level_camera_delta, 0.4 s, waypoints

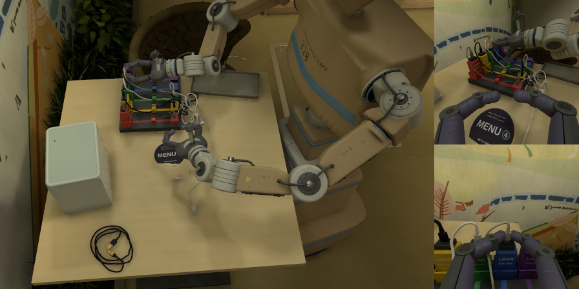R -297 1005 997, -98 17 3, 2 -6 100, 3, tips 0 -9 144, 0 11 146. L -112 1009 764, -45 31 84, 88 -1 48, 18, tips 0 18 130, 0 -17 130. Base. Camera 1124, 1 82 57, 100 -1 0

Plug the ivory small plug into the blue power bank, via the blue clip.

R501509500500500499497t500536473i500447449 L499500501500500500499t500501500i500500500 B500500500
